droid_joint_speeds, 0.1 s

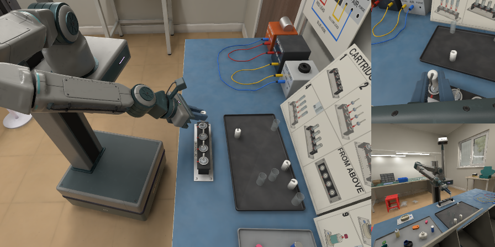R joints 81 72 61 128 22 -8 69, 533 -80 107, 66 47 -59, 58 -81 1, 15. Torso joints 534. Base. Camera 617 -579 652, -18 63 -76, 97 22 -4

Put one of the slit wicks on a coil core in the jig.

[-0.01, 0.11, -0.05, -0.04, -0.05, -0.02, -0.05, 1.00, 0.000, 0.000, 0.000, 0.00]
